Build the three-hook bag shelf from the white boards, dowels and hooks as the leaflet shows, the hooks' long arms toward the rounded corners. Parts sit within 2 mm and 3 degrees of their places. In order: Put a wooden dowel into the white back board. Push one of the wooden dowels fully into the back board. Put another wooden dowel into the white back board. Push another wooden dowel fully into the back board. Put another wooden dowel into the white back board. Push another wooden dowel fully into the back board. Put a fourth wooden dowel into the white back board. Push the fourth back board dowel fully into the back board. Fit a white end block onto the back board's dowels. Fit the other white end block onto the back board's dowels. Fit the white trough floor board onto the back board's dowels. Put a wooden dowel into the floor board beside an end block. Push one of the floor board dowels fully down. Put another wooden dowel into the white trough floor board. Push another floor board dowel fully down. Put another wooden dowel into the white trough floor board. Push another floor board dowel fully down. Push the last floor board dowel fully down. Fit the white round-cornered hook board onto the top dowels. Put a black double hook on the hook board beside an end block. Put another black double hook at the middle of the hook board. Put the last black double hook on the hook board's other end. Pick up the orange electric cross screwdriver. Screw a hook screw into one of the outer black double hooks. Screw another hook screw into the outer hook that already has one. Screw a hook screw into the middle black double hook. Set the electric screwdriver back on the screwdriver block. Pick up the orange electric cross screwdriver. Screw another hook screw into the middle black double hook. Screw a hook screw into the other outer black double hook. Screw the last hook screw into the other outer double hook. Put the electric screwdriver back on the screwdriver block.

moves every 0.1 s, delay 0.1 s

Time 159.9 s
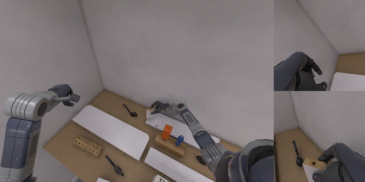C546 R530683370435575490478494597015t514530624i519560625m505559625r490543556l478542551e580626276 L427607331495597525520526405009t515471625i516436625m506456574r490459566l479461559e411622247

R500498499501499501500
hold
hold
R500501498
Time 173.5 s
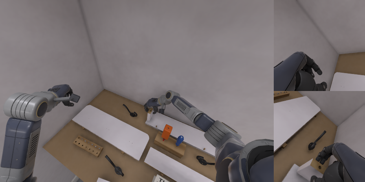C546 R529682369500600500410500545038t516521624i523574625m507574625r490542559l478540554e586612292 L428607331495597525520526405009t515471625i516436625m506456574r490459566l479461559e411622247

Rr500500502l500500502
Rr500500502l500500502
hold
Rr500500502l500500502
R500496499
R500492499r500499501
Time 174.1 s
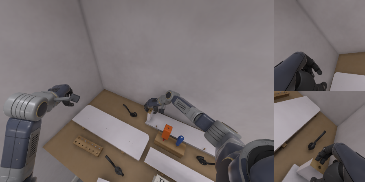C546 R529682369500600500410500545040t515520624i524574625m507574625r490541565l479539559e586612292 L428607331495597525520526405009t515471625i516436625m506456574r490459566l479461559e411622247

R498487500e504493504
R495482501
R489484504
R484492506
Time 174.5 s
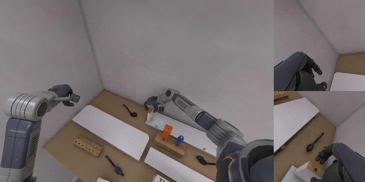C546 R528677369500600500410500545040t515520624i524574625m507574625r490540566l478539560e587610293 L427607331495597525520526405009t515471625i516436625m506456574r490459566l479461559e411622247

R486502505
R493508503
R498511500
R500512498
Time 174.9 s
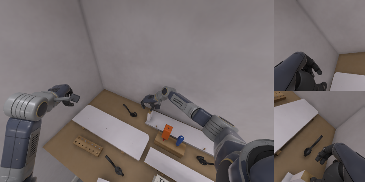C546 R523677372500600500411500545040t515519624i524574625m507574625r490540566l478539560e584609296 L428607331495597525520526405009t515471625i516436625m506456574r490459566l479461559e411622247

R501516497
R501519498t500501501
R501522498t500501501
R501525497t500502501
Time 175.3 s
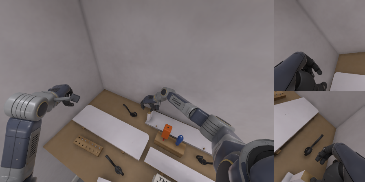C546 R522679374501600500411501545041t515519624i524574625m507574625r490540566l478539560e581610299 L427606331495597526520526406009t515471625i516436625m506456574r490459566l479461559e411623249

R502525497
hold
Rt499505501
hold
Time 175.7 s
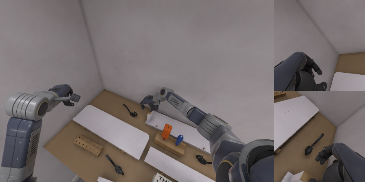C545 R522681375502600500411502545042t516517624i524574625m507574625r490540566l478539560e580610301 L428607332495597526520526406009t515471625i516436625m506456574r490459566l479461559e411623250

Rt499506501
Lt500502500i500497501m500500501
Rt498506501 Lt499511502i500486503m499500513
Rt498507501 Lt499526502i502473502m498485536
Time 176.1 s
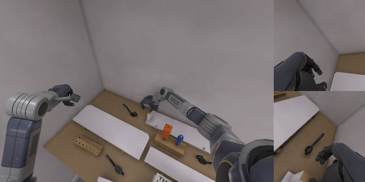C545 R522681375503600499411503545042t516517624i524574625m507574625r490540566l478539560e579609301 L427607332495597526520526406010t515471625i516435626m506456574r490459566l479461559e411623249

Lt500534499i506467498m498455547
Rt498507501 Lt501531496i505474496m500445536
Lt501519496i506484496m502453515
Rt498508500 Lm502475502
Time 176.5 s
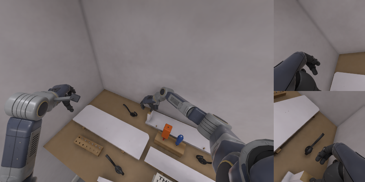C545 R522680375503600499411503545041t516518625i524574625m507574625r490540566l478539560e580609301 L427606332495597526520526406078t515503625i520401626m504420623r490459566l479461559e411623250

Lm501489500
Li501499500
Rt498508499
Rt498508499
R502519496t497508499 L502503503499501499500t500488502i500512502m500506500
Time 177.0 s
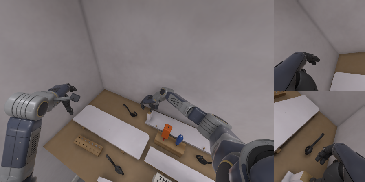C545 R522680375503600499411503545041t516518625i524574625m507574625r490540566l478539560e580609301 L427606332495597526520526406096t515512623i524394624m506394625r490459566l479461559e411623250

R502507496t497509499e506505492 L504509498499502497500t500483502i500516502m500512500
R504494495502501504500e515503489 L506518491498503495500t500484501i500514501
R508481493503506504500 L508526483498504492500t500489500i500510500m500511500
R514471487504511503500t501498500 L510531474497506490500t500489500i500509500m500512500
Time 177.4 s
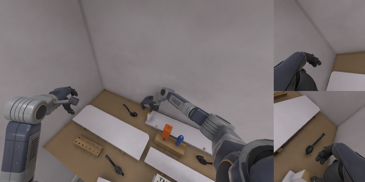C546 R523679372502600499411502546034t513525624i524574625m507574625r490540566l478539560e583609297 L429611328500597524518523405076t515497625i524408626m506404625r490459566l479461559e414625243

R520469479504515503500t502494500 L511534466497507489500t500486500i500510500m500512500
R522471477504517503500t502493501 L511537466497507488500i500510500m500512500
R522473480504518502500 L512539469496507487500t500497500i500509500m500511500
R522474482504518502500 L511541472495508487500t500498500m500505500
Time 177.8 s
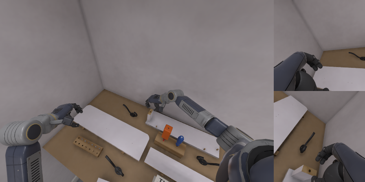C546 R531667366498600505423496563037t514522624i524574625m507574625r490540566l478539560e596612284 L434625316518596519512517402049t515483625i524420626m506418626r490459566l479461559e433636227

R522474484503518502500e513507467 L510542473496508488500t500501500i500502500
R521475483503518502500e508508468 L510541472496508488500t500489498i500506499m500504499r500500499l500500499
R521474481503518502500 L512540470496508488500t500499499i500502499m500502499r500500501l500500501
R522472480503518501500 L511540469496507488500i500500499m500502500
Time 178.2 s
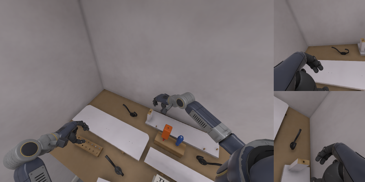C546 R540656359497599512443489582040t515520625i524574625m507574625r490540566l478539560e601616268 L440643304539592510504510401041t515481624i524426626m506424625r490459565l479461559e459637219

R522472480503518501500 L511540469496507488500i500497500l500500501
R521474481503518501500 L510541470496508488500t500502501
R521475482503518501500 L510541471496508487500t500500501
R521474482503518501500 L510541471496508487500e506498505
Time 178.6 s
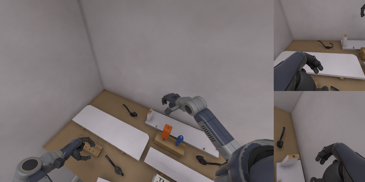C546 R550643351498598518469483593040t515520625i524574625m507574625r490540566l478539560e599621255 L445661291556583501494505400040t515481624i524426625m506426625r490459566l479461560e472634220

R521474481503518502500 L511541471496508488500e502500505
R521475481503518502500 L511540471496508488500e497501503
R521475481503517501500 L511539471496508488500
R518478483502515501500 L510536473496507490500
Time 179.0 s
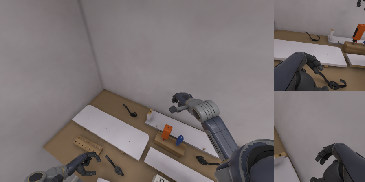C546 R560632344501597524496476597040t515520625i524574625m507574625r490540566l478539560e595625246 L452678278570570489483502402039t515480625i524426625m506426625r490459566l479461560e474634222

R512485488501511500500e499501500 L508530478497505492500
R507491493500507500500 L506522484498504494500
R503496497500503500500 L504514490498503496500
L502508494499502498500
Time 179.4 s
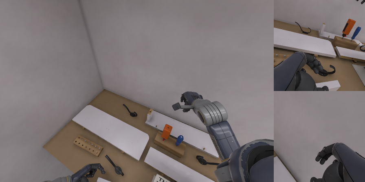C546 R566624339504597526514474596040t515520625i524574625m507574625r490540566l478539560e593626245 L456691269578559480475501403039t515480625i524426625m506426625r490459566l479461560e469635222

L501504496
R500500498
hold
hold
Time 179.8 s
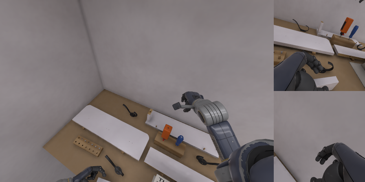C546 R567624339504597526514474595040t515520625i524574625m507574625r490540566l478539560e593626244 L456693267579558478473500404039t515480625i524426625m506426625r490459566l479461560e468636222

L498509500499500500500
L496519501
L496521500
L498519499
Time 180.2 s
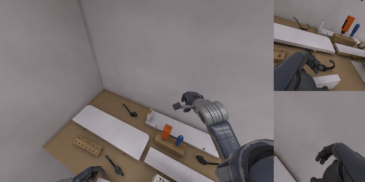C546 R567624339504597526514474596040t515520625i524574625m507574625r490540566l478539560e593626244 L456697267579557478473499404039t515480625i524426625m506426625r490459566l479461560e465636222

L499513499
L500506499
L500502499
hold
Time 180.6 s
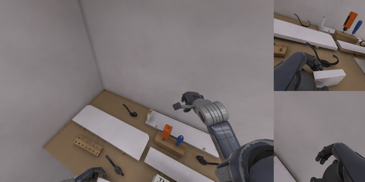C546 R567624339504597526514474596040t515520625i524574625m507574625r490540566l478539560e593626244 L455703267579557478473500404039t515480625i524426625m506426625r490459566l479461560e462637222

hold
Lt500495500i500504500m500504500
Lt500494500m500505500
Li500504500m500505500
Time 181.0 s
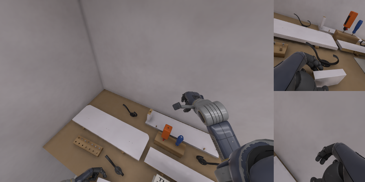C546 R567624339504597526514474596040t515520625i524574625m507574625r490540566l478539560e593626244 L455703267579557478473500404035t515478625i524428625m506428625r490459566l479461560e462637222

Lt500495500i500504500m500505500
Lt500495500i500504500m500505500
Lt500495500i500504500m500505500
Lt500495500i500504500m500505500
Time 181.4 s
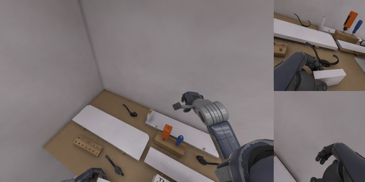C546 R567624339504597526514474596040t515520625i524574625m507574625r490540566l478539560e593626244 L455703267579557478473500404023t515472625i524433625m506434625r490459566l479461560e462637222

Lt500495500i500504500m500505500
Lt500500499i500504500m500500499
Li500505500m500500499
Lt500491497i500503499m500505498r500500499
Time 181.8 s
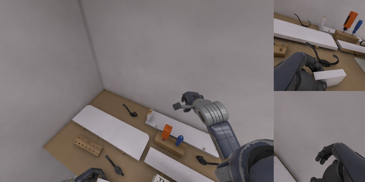C546 R567624339504597526514474596040t515520625i524574625m507574625r490540566l478539560e593626244 L455703267579557478473500404019t515470625i524437625m506436626r490459566l479461560e462637222

Lt502475492i499508497m500512496r500500497l500500498
Lt504462484i498514494m499518492
Lt505461482i497518493m499520491r500500497l501500497
Lr500500497
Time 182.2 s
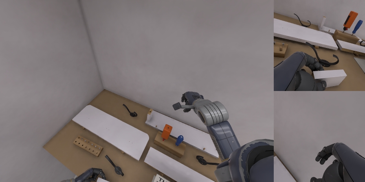C546 R567624339504597526514474596040t515520625i524574625m507574625r490540566l478539560e593626244 L455703267579557478473500404015t516467624i524437625m506437625r490459564l479461558e462637222

Lm498520490l501499497
Lr499500497
Lr499500497l500500498
Ll500500498
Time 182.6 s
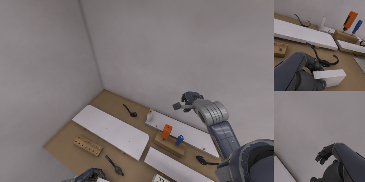C546 R567624339504597526514474596040t515520625i524574625m507574625r490540566l478539560e593626244 L455703267579557478473500404015t515467624i524437625m503438625r490459561l479460555e462637222

Lr500499497l500500498
hold
Lr500499498l500499498
hold
hold
Lt504463482m503520490r500499499l500499499
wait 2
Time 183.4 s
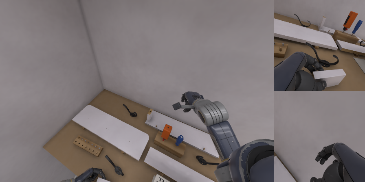C546 R567624339504597526514474596040t515520625i524574625m507574625r490540566l478539560e593626244 L455703267579557478473500404015t516467624i523437625m504438625r490458557l478459552e462637222

hold
hold
R490494503500497500500 L500487499
R479489508500494500500 L500474500501501500500
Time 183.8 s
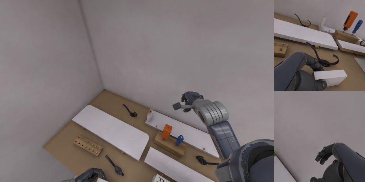C546 R567624339504597526514474596040t515520625i524574625m507574625r490540566l478539560e593626244 L455703267579557478473500404014t516468625i524438625m510438625r490458556l478458551e462637222

R469485512500491500500 L498466505503502504500
R461482515500489500500 L497461511505502509500
R457479517500488500500e510479554 L496458516506503513500
R457478518500487500500e506476553 L495458519508504515500
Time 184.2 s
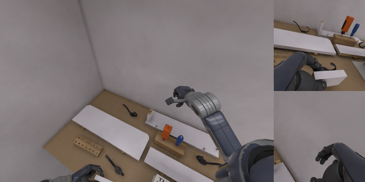C546 R554618344501597526502474597040t515520625i524574625m507574625r490540566l478539560e597622260 L454690270574564479471501404014t516468625i524438625m510438625r490458556l478458551e469635221

R459479516500488500500e500478548 L495457519509504516500t505462481i497516493r500499499e509497498
R462482514501489500500e495481541 L495457519509503516500e505499498
R471486510501492501500e494486529 L494458518509503515500e499501497
R481490506501495501500 L495459518509504515500e492502497
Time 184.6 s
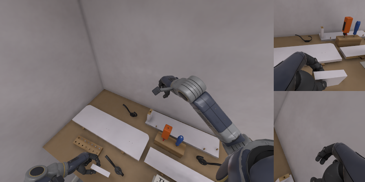C546 R536610352497597525484475595040t515520625i524574625m507574625r490540566l478539560e597612281 L451672279554582484465505406014t516468625i524438625m510438625r490457556l478458551e473634219

R491494502 L495462518509504516500
R497498499500499500500 L495466519509503516500
L494470521508503515500
L493474525508503515500t506462481i497516494m495521489
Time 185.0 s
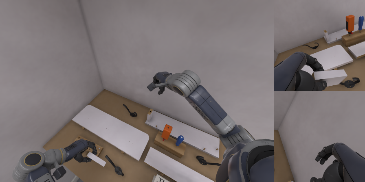C546 R531607354495597525480475595040t515520625i524574625m507574625r490540566l478539560e596609286 L448655288532595493458507409014t516468625i524438625m510438625r490457555l478458551e469635218

L490482533508504515500
L487490540508504515500
L487495541508503514500t503462481i498518493m505514493
L488498539509503514500t499462481i498519493
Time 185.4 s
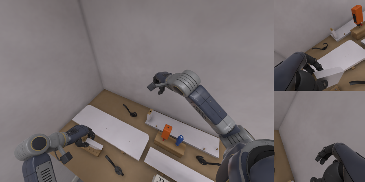C546 R531607354495597525480475595040t515520625i524574625m507574625r490540566l478539560e596610286 L443647303508600503451507413013t521468625i523437625m500443623r490457555l478458551e450638221

L488500536509503515500
L489501535509503516500t497463481m501515492
L489501537510503516500e474494515
L488501540510504517500
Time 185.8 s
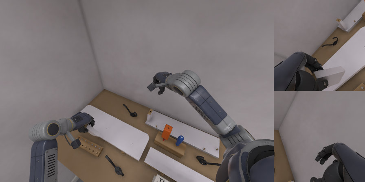C546 R531607354495597525480475595040t515520625i524574625m507574625r490540566l478539560e596610286 L437647320486598515446505416014t521467624i524437625m505440624r490457555l478458551e437637227

L486501541509504517500
L486501540509503516500t497463482
L487502536509503514500
L490501529507503512500
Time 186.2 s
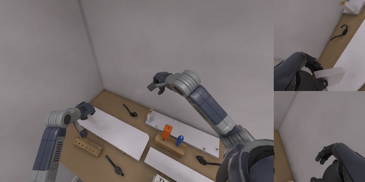C546 R531607354495597525480475595040t515520625i524574625m507574625r490540566l478539560e596609286 L431647339464589528440502420014t520467624i524437625m505440624r490457555l478458551e426633235

L494500515504502507500
L497500503t498464482m500519491
L499500498501500501500
hold
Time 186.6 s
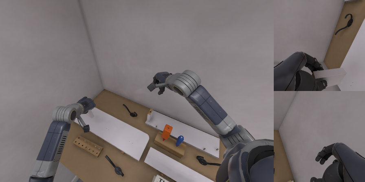C546 R531607353495597525480475595040t515520625i524574625m507574625r490540566l478539560e596609286 L428647347455582535438500422014t517467624i524437625m505438625r490457555l478458551e423631239

hold
L499500499
hold
R500500499 L499500499
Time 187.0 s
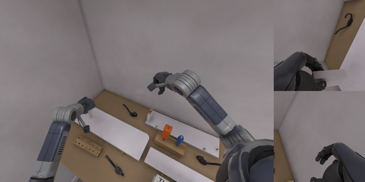C546 R531607353495597525480475595040t515520625i524574625m507574625r490540566l478539560e596610286 L428647347455582535438500422014t515467624i524438625m506437626r490457555l478458551e423631239

R500500499 L499500499i498517493m499521489
hold
hold
Lt504464483i496514495
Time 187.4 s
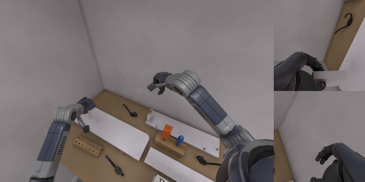C546 R531607354495597525480475595040t515520625i524574625m507574625r490540566l478539560e596610286 L428647347455582535438500422014t513467624i525439625m511437626r490457555l478458551e423631239

Lt508464483m493523488 B500499496
B500499490
Lt512465483m493524487 B500499482
B500498474
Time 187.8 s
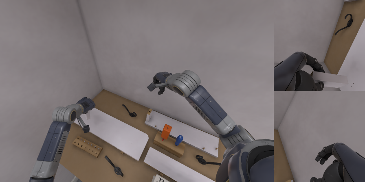C546 R531607354495597525480475595040t515520625i524574625m507574625r490540566l478539560e596610286 L428647347455582535438500422013t508466623i523440624m512436626r490457555l478458551e423631239

Lt513464483i498514494 B500497467
B500497461
B500496455
B500495448
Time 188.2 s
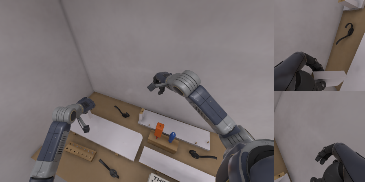C546 R531607354495597525480475595040t515520625i524574625m507574625r490540566l478539560e596610286 L428647347455582535438500422014t515467624i524438625m509438625r490457555l478458551e423631239

B500495442
B500495437
B500495433
B500494428
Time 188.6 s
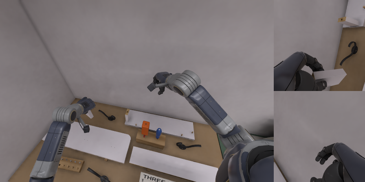C546 R531607354495597525480475595040t515520625i524574625m507574625r490540566l478539560e596610286 L428647347455582535438500422015t516468624i524438625m509438625r490457555l478458551e423631239

B500494425
B500493422
B500493420
B499493418
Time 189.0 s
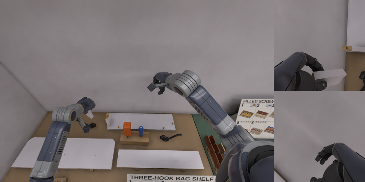C546 R531607353495597525480475595040t515520625i524574625m507574625r490540566l478539560e596610286 L428647347455582535438500422014t517468624i524438625m509438625r490457555l478458551e423631239

B499493417
B500493417
B500494417
B500494418
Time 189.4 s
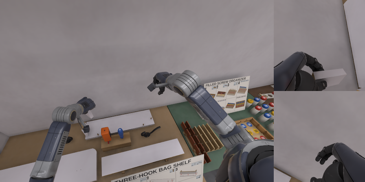C546 R531607353495597525480475595040t515520625i524574625m507574625r490540566l478539560e596610286 L428647347455582535438499422014t517468624i524438625m509438625r490457555l478458551e423631239

B500493420
B500493423
B500494426
B500494430
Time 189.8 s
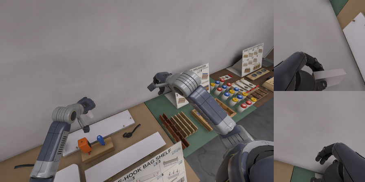C546 R531607353495597525480475595040t515520625i524574625m507574625r490540566l478539560e596610286 L428647347455582535438499422014t517468624i524438625m509438625r490457555l478458551e423631239

B500494434
B500495439
L500500498 B500496444
B500496450
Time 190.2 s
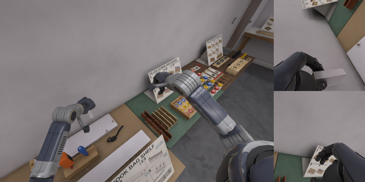C546 R531607353495597525480475595040t515520625i524574625m507574625r490540566l478539560e596610286 L428647347455582535438499422014t517468624i524438625m509438625r490457555l478458551e423631239

B500496456
B500497463
B500498470
B500498477
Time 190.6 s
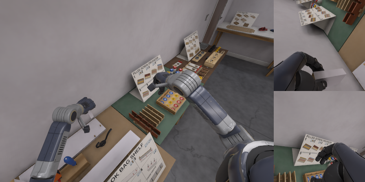C546 R531607354495597525480475595040t515520625i524574625m507574625r490540566l478539560e596610286 L428648347455582535438499422014t517468624i524438625m509438625r490457555l478458551e423631239

B500498484
B500499492
hold
hold
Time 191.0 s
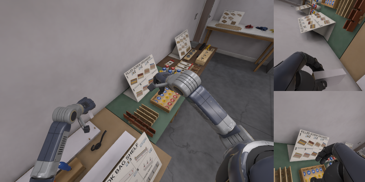C546 R531607354495597525480475595040t515520625i524574625m507574625r490540566l478539560e596610286 L428648347455582535438499422014t517468624i524438625m509438625r490457555l478458551e423631239

hold
hold
hold
hold
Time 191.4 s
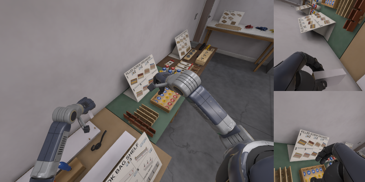C546 R531607354495597525480475595040t515520625i524574625m507574625r490540566l478539560e596610286 L428648347455582535438500422014t517468624i524438625m509438625r490457555l478458551e423631239

L497507495500502500500
L494517492500504500500
L494525492500509500500
L496531495501514500500
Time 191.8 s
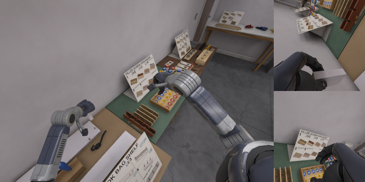C546 R531607354495597525480475595040t515520625i524574625m507574625r490540566l478539560e596610286 L426653345457582537434499425014t517468624i524438625m509438625r490457555l478458551e425632236

L498539497501517500500t506463482i498515494m496523487
L498543498500517500500
L498543498500515500500
L498538498500513500500t504463482m497521488
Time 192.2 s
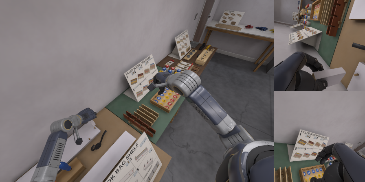C546 R531607354495597525480475595040t515520625i524574625m507574625r490540566l478539560e596610286 L426670345467582547418500443014t519468625i525437625m508440624r490457555l478458551e425633232

L500529498500510500500
L500519498500507500500
L500509498t501463482
hold
